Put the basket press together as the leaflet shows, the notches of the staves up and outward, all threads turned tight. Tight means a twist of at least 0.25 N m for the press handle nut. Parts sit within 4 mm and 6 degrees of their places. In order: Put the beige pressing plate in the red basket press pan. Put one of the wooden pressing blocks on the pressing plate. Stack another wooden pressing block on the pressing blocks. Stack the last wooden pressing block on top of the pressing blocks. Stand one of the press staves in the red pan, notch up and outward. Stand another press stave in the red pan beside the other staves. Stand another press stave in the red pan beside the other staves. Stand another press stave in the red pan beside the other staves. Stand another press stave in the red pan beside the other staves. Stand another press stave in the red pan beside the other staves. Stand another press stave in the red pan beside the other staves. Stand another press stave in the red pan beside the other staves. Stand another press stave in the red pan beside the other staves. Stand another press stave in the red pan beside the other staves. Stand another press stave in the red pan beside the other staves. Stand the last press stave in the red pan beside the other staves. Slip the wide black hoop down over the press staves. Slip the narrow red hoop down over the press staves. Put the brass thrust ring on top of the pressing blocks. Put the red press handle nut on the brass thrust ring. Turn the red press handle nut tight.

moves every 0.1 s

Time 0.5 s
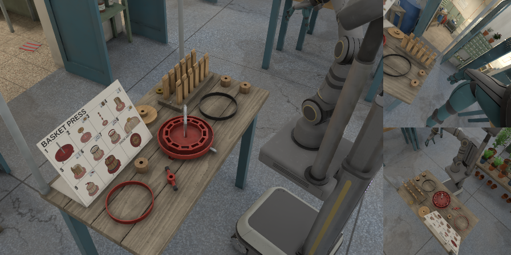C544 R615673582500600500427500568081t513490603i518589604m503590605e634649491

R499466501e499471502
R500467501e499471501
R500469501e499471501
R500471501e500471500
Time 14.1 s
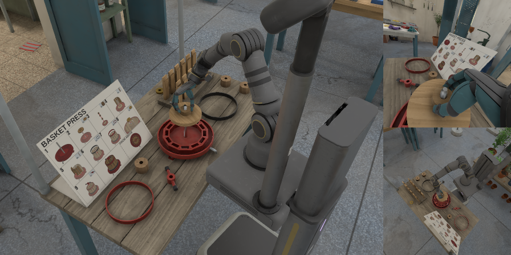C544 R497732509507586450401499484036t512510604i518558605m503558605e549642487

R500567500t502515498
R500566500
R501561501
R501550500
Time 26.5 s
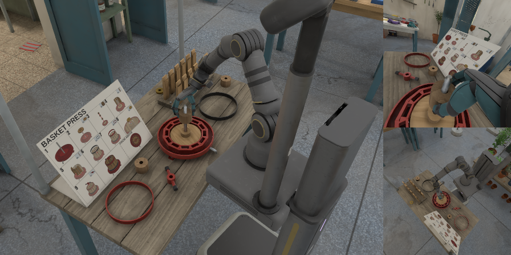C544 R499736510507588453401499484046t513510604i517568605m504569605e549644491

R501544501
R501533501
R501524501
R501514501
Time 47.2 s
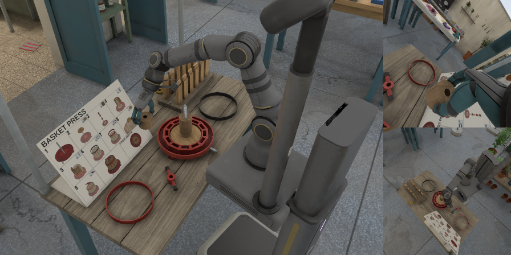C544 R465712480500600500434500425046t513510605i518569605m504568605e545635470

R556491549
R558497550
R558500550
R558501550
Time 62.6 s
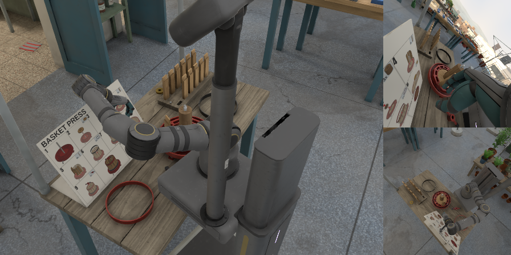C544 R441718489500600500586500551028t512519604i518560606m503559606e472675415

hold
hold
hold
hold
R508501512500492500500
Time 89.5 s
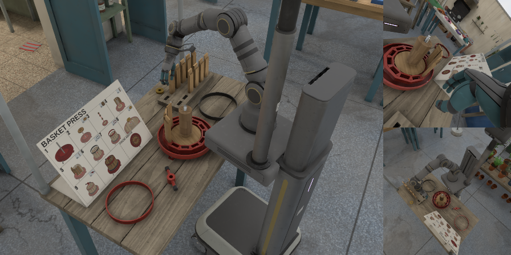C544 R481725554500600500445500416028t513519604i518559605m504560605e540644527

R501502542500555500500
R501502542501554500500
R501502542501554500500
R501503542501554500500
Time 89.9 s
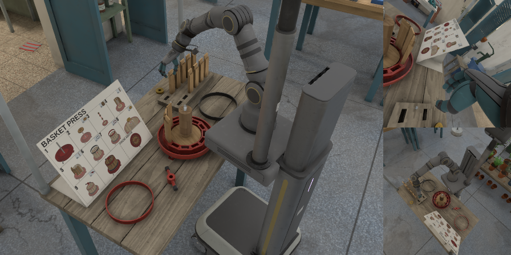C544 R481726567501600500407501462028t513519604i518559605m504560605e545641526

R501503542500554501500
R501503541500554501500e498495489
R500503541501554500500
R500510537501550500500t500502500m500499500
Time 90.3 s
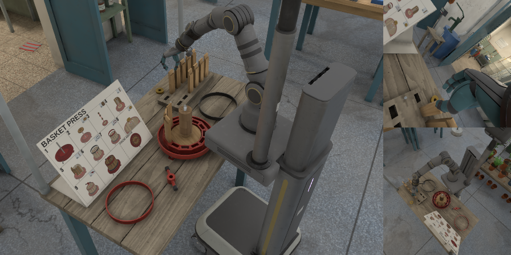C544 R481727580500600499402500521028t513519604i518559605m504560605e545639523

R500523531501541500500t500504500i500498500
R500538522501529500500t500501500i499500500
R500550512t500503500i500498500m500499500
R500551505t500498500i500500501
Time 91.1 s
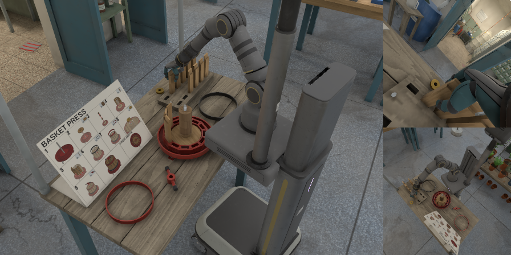C544 R481749587500600500414500551026t513520604i518559605m504558605e540648532

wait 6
R500500500
hold
hold
Rt500502500i500497500m500498500
Rt500504500i500495500m500495500
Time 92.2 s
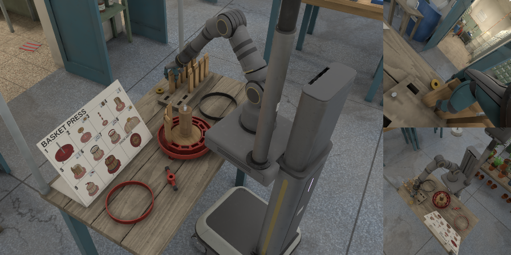C544 R481750587500600500414500551024t513521604i518558605m504557605e540648533

hold
Rt500503500i500495500m500495500
Rt500503500i500495500m500495500
Rt500503500i500495500m500495500
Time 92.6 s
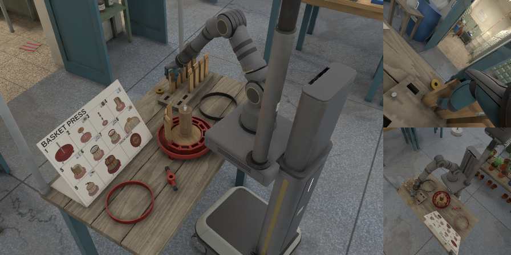C544 R481750587500600500414500551014t513525604i518552605m504551605e540648533

Rt500503500i500495500m500495500
Rt500503500i500495500m500495500
Rt500499500i500494500m499500500
Rt500503499i500498499m500499499
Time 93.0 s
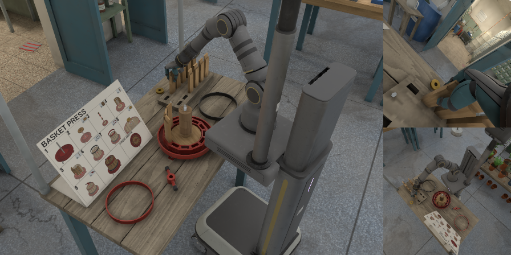C544 R481749587500600500414500551011t513525605i518548606m503548606e540648533

R500498500t500505499
R500486500t501507499i500498499m500497500
R500472499m500498500
R501457496500494501500m500497499
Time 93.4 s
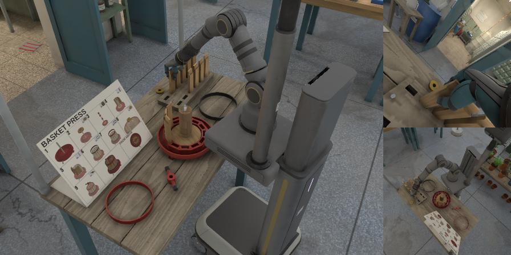C544 R481745587500600500414500551010t513526605i518548606m503548606e540647531

R502451490501486501500
R504461480501472502500
R505476470502459503500e518489496
R505490464502450504500
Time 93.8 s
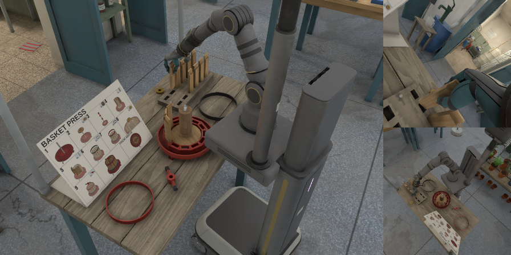C544 R482733580498600502403498523010t513526605i518548606m503548606e545641526

R505495461502446505500
R505497461501445505500
R506498460500444505500
R506498461500444505500
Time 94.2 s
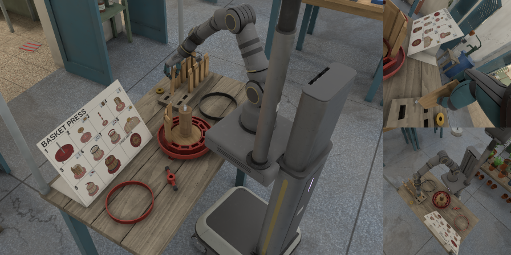C544 R483732569493600501404493471010t513526605i518548606m503548606e547641528

R506499461499444505500
R506498461498444505500
R505498461497444505500
R505498461496444504500
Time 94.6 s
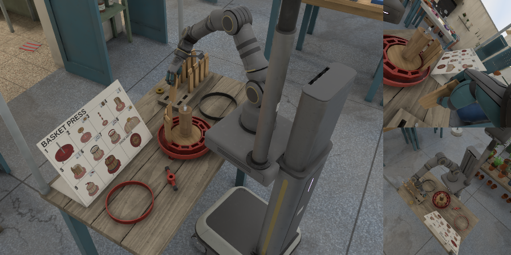C544 R485732557489599494439489422010t513526605i518548606m503548606e545645532

R504498461496445504500
R505498461495445503500
R505498461495445502500
R504498461495445501500e473515494
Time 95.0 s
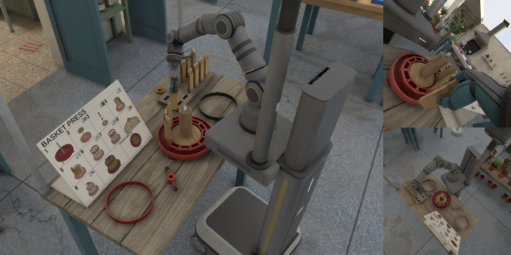C544 R486731542493598482503482402010t513526605i518548606m503548606e539650534

R503500463495447501500e472515491
R503508470496457500500
R502516479497470500500
R502516489498484500500
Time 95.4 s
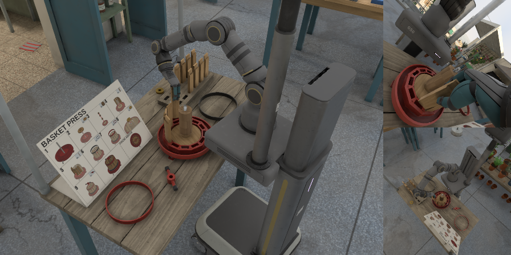C544 R488734533502597477546479414010t513526605i518548606m503548606e531654531

R501510495499493500500
hold
hold
Rt499505498m500498499
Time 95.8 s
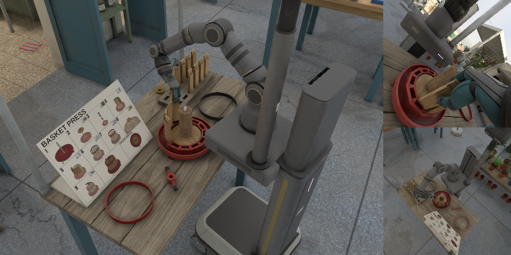C544 R488736532503597477549478416010t513526605i518548606m503548606e530656531

hold
R500502500500499500500
R500505499500497501500
R500507499501497501500
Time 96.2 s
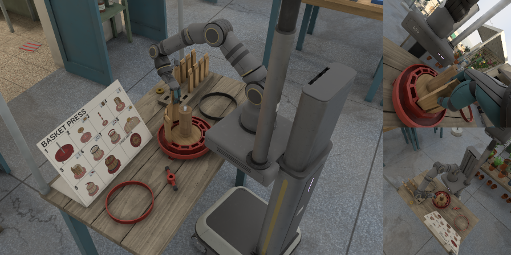C544 R488736531503597477551478417010t513526604i518548606m503548606e529656531

R500506500
R501504502501499501500
R502503504
R502502505
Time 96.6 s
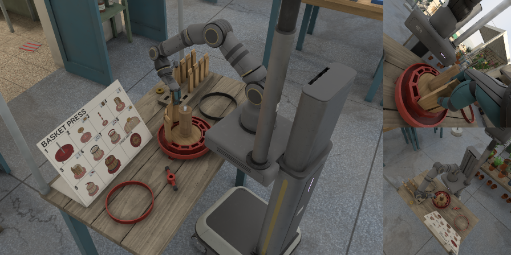C544 R488738532503597478552480417010t512526604i518548606m503548606e529657531

R502503506
R502504501503500500500
R502505494508500501500
R502506486513501501500t501505499
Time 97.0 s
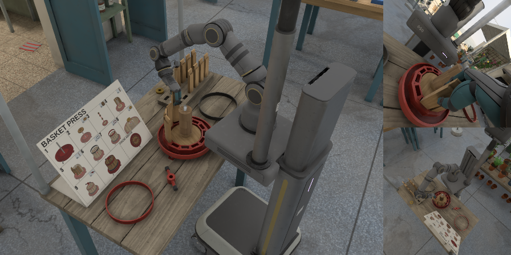C544 R488739532502598482552484416010t512526604i518548606m503548605e529656531

R502507482516501502500
R502509483515501502500
R502510488512500502500
R501509493507500501500
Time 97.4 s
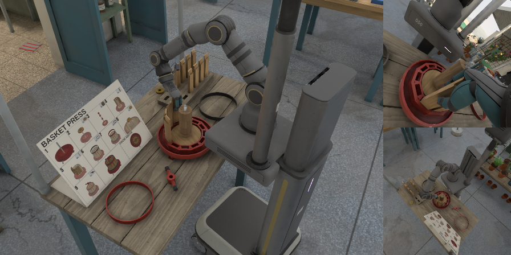C544 R489742527500600498552498414010t512526604i518548606m503548605e531650525

R500507497
R500505499
hold
hold
R500497501
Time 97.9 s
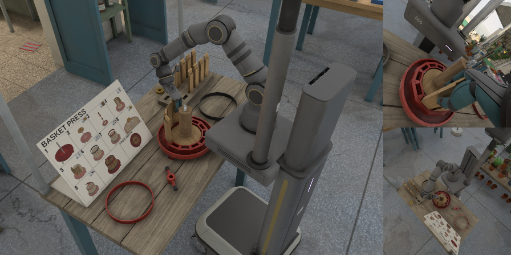C544 R489743527499600500551500414010t513525604i518547606m503547605e531649524

R500491502
R499489507493499499500
R499488513487499498500
R498492518482499498500
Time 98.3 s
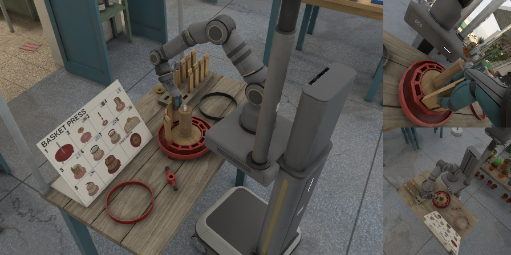C544 R488740528500600495552495415010t513525604i518548606m503547605e531650526

R498495519481500498500
R499497513486500499500
R500499508492500499500
R500499503
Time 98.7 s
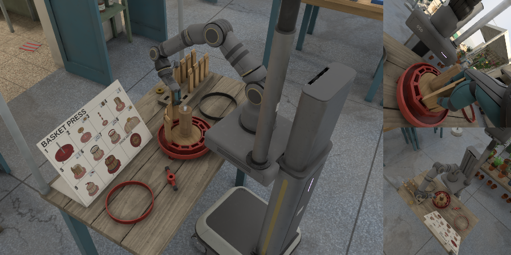C544 R488739532502598478552480417010t513525604i518548606m503547605e529657532

hold
hold
hold
R502503496501502501500
R503505492503503501500
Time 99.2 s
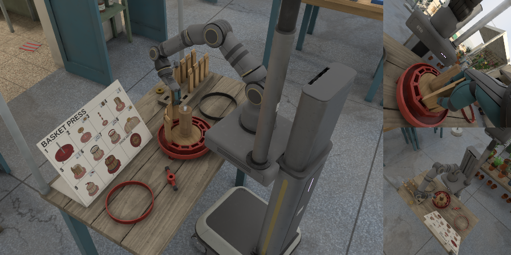C544 R488739532503597477552479417010t513525604i518548606m503547605e529657532

R503507492
R502507495
R501506499
R501505503
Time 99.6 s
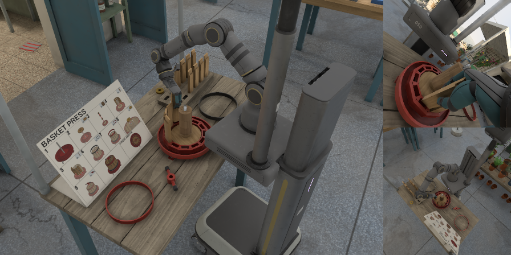C544 R488741530501598480550482415010t513525604i518548606m503547605e530656531

R501503504
R502503505t502505499
R502502505
R502503504501500501500
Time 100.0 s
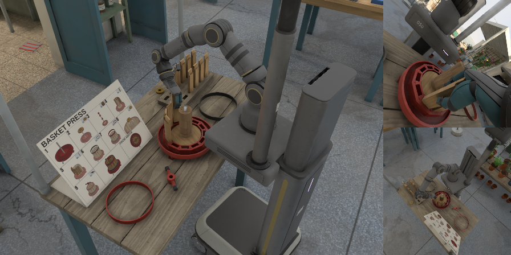C544 R489742531501598480550482415010t514525604i518548606m503547605e529657532

R502503498505501501500
R502504491511501502500
R501506486515501502500
R501508484517501502500
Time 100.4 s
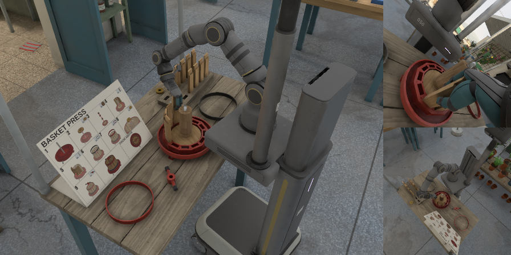C544 R489744530500599489549490414010t514525604i518548606m503547605e530653529

R501508487514500501500
R501507491510500501500
R501505496t500505499
R501504499
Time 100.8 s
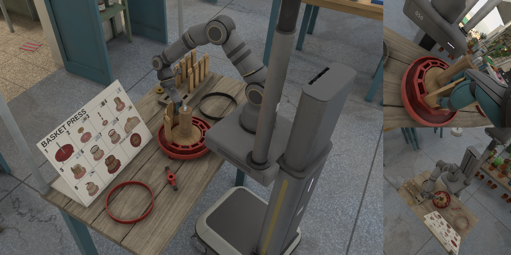C544 R489746527498600502549502413010t514525604i518548606m503547605e531650525

hold
hold
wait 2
Rt500503500i500498500m500499500
Rt500501500i500500501m500499500
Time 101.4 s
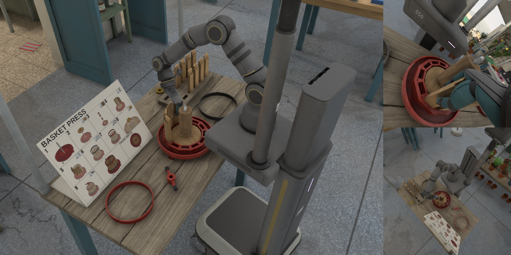C544 R489747527498600502549503413011t513525605i518548606m503548606e530650525

Rt500499500i500501500m500501500
Rt500498499i500502499m500502499
Rt500498500i500503499m500503500
Rt500497500i500504500m500503500
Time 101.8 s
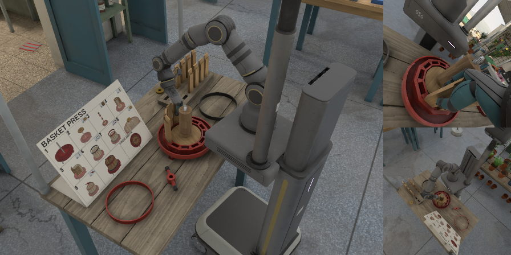C544 R489747527498600502549503413015t513523604i518550606m503550605e530650525

Rt500494500i500510500m500509500
Rt500496500
Rt500499500
Ri499502500
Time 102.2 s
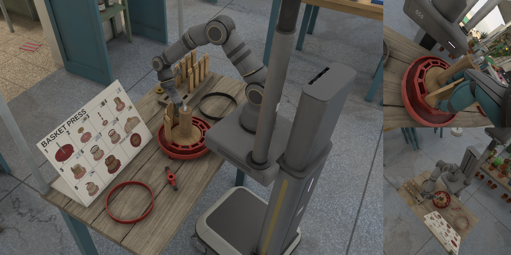C544 R489747527498600502549503413027t513519605i518559606m503558605e530650525

hold
hold
R500492501
R500479501e505491492
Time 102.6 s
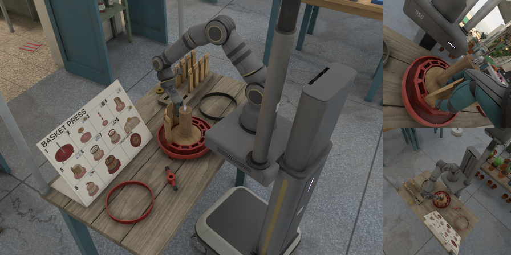C544 R489746527498600502549503413027t513520605i517559606m503558605e531650525

R500461501499500499500m500501500
R500444500
R500440506498507499500
R500448518498519499500
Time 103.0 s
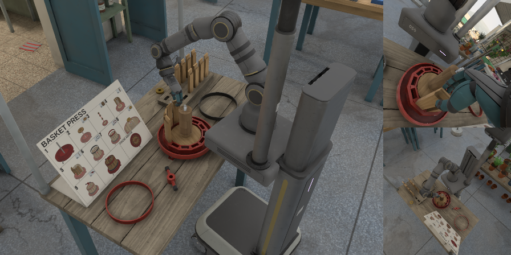C544 R489732527499600501549502413027t513520605i517559606m503559605e535644521

R500465532498533499500
R499483544499545499500
R499495551499552499500
R499501554500556500500
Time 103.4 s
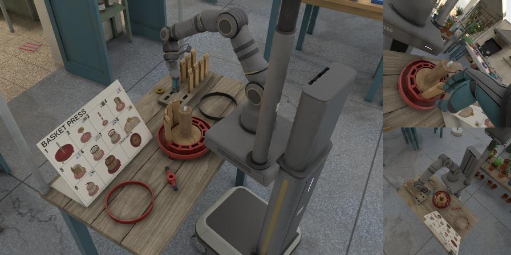C544 R489724540500600500501500400027t513520605i517559606m503559605e540642524

R500503555500557500500
R500503556500558500500
R500503556500558500500
R499503556500558500500
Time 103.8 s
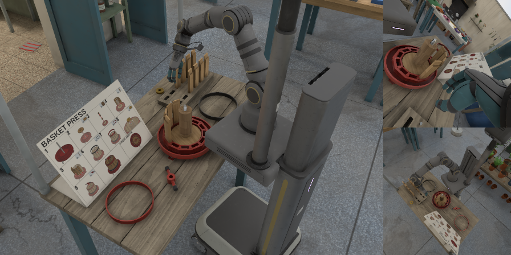C544 R488725555501600500448500415027t513520605i517559606m503559605e545642528

R499503555501557500500
R499503555501557501500
R500503554501557500500e503496497
R500504555501557501500
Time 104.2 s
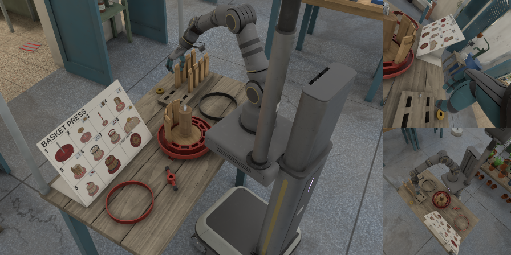C544 R488726573500600500408500462027t513520605i517559606m503559605e548641529

R499504554500557500500
R499504554501557500500
R499510550501554500500
R499522544501547500500
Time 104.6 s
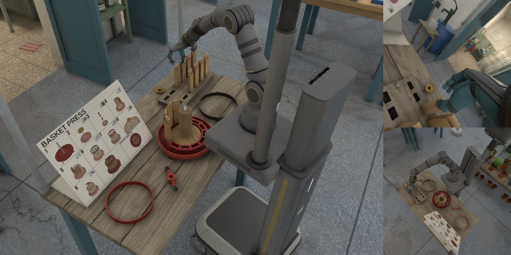C544 R488728592500600499405501530027t513520605i517559606m503559605e546641528

R499536532501534500500m500499500
R499549519501520500500
R499552508
R499548501
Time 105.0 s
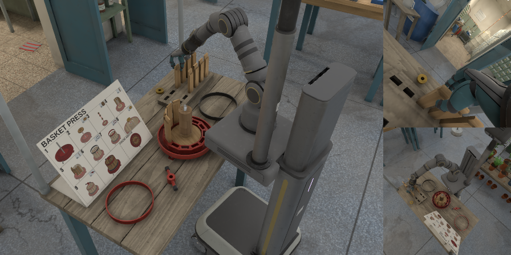C544 R488743598500600500414500552027t513520605i517559606m503558605e542647533

R500535500
R500520499
hold
hold
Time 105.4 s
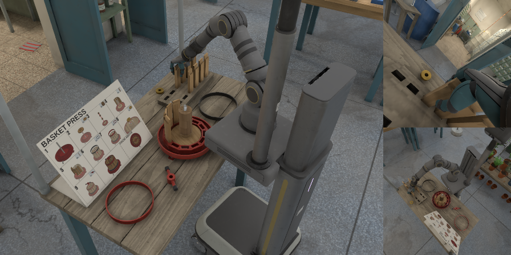C544 R487749598500600500414500552027t513520605i517559606m503558605e542651537

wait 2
Rt500505500i500493500m500495500
hold
Rt500505500i500493500m500495500
Rt500504500i500493499m500495500
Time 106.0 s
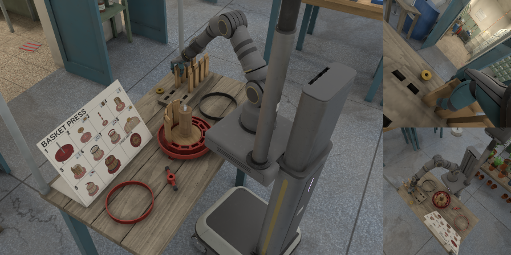C544 R487749598500600500414500552017t513524605i517553606m503554605e542651537

Rt499504500i500493499m500495500
Rt499504500i500494500m500495500
Rt499500500i501500500m500495500
hold
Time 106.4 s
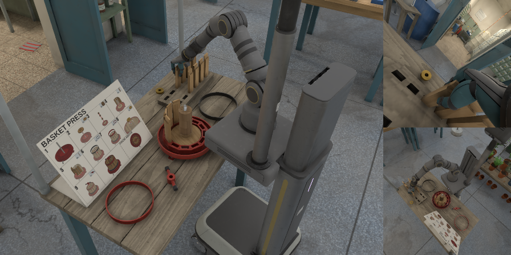C544 R487749598500600500414500552011t513525605i518548606m503549606e542651537

Rt501507498i500495498m500499499
hold
R500492501
R500479501
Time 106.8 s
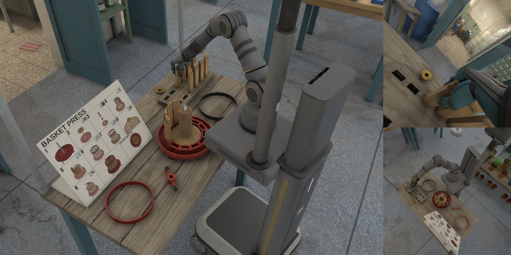C544 R487749598500600500414500552010t513526605i518548606m503549605e542651537

R501463496500496500500
R502452488501489501500
R505455475502476502500e517475479
R509469460503462503500e522479486
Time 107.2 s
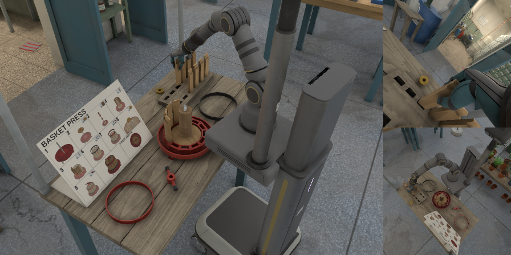C544 R488737595499600501410499543010t513526605i518548606m503549605e545644531

R512484448503451504500e522486493
R513493442502445506500e519491498
R513496441501443507500
R513497440500442507500
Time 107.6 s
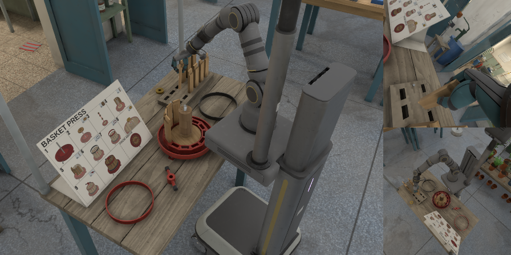C544 R491733578493600502401494490010t513526605i518548606m503549605e551640529

R513498440500442507500
R513498440499442506500
R513498441497442506500
R513498441496442506500
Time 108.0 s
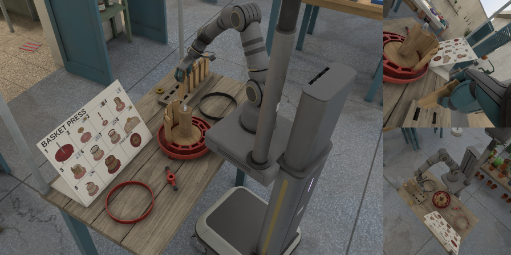C544 R495732559487599496426488433010t513526605i518548606m503549605e552640530

R513498441495442505500
R512497441495442505500
R510503448495449503500
R508513461496462502500
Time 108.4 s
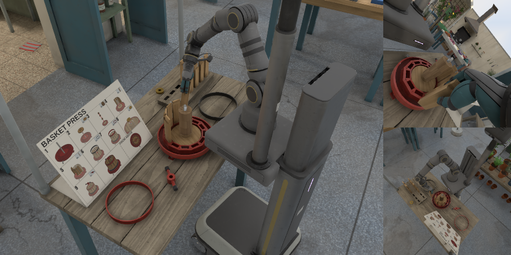C544 R499731541488598484479481404010t513526605i518548606m503549605e549641530

R505517476496476501500
R503514488
hold
R500502499
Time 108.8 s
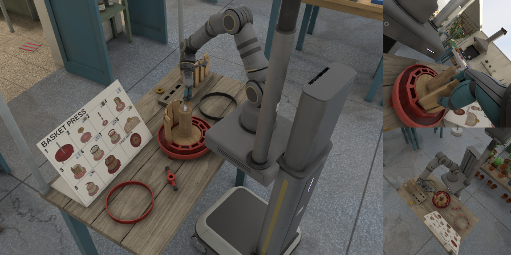C544 R501736534491597478500478402010t513526605i518548606m503549605e545644531

hold
hold
R498500499501500499500
R497501497501501498500
R497503497
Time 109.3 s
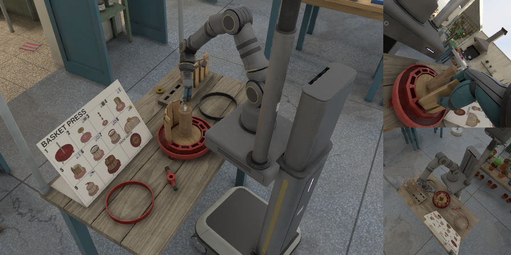C544 R500736534492597479500478402010t513526605i518548606m503549605e545644531

R499505498
R501505500
R502505502
R503503503
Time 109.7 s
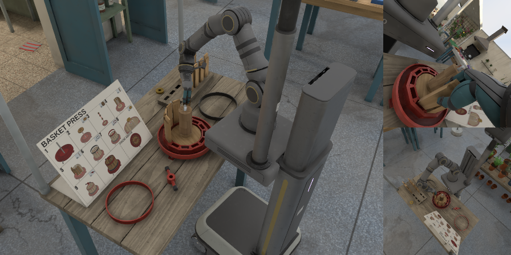C544 R500738533493597479499479402010t513526605i518548606m503549605e544645532

R503503504
R504502504
R503503503501500500500
R500503497506500498500
